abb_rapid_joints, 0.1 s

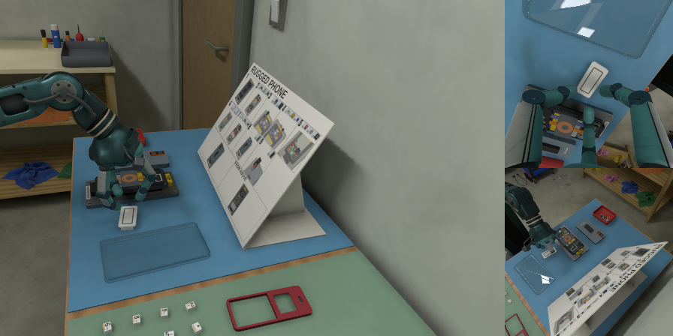R joints 8 -3 103 -16 -60 -156, 431 -75 50, 5 -2 -100, -88 47 -5, 40, tips 0 -30 151, 24 14 151, -23 13 151. Torso joints 775. Base. Camera 192 -693 498, 61 62 -49, 75 -66 9
MoveAbsJ [7.5,-3.1,103.5,-15.8,-60.3,-156.4], vmax, fine, tool0;
g_MoveTo 39.7;
Set_thumb [0.0,-29.9,151.3];
Set_index [23.9,13.8,151.5];
Set_middle [-23.4,13.5,151.3];
Set_torso [774.9];
Set_base [0.0,0.0,0.0];

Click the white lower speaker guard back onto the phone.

MoveAbsJ [9.7,-4.3,101.9,-15.4,-57.3,-156.8], vmax, fine, tool0;
g_MoveTo 45.1;
Set_thumb [0.0,-30.9,152.3];
Set_index [26.8,15.8,152.1];
Set_middle [-26.3,15.5,151.9];
Set_base [-0.1,0.0,0.0];
